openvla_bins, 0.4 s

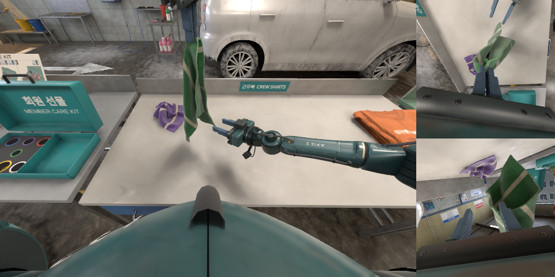R 50 -54 584, -73 -32 61, -67 55 -50, 51. L -42 -258 360, 0 44 90, -50 78 -38, 4. Base. Head 0 48. Camera 1392, 0 -67 -74

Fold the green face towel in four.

128 128 128 128 128 128 118 128 128 128 128 128 128 0 128 128 128 128 128
